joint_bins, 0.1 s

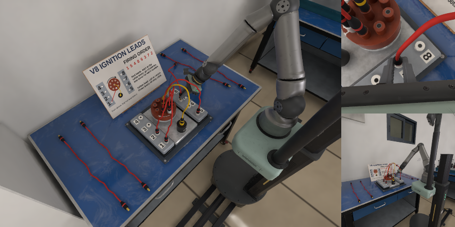R joints 30 36 49 130 45 0 -95, 483 185 907, 31 48 -82, 84 -54 0, 15. Torso joints 526. Base. Camera 12 725 1768, 41 -39 -82, -69 -72 0

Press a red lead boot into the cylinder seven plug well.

128 131 128 128 126 125 127 1 128 128 128 128
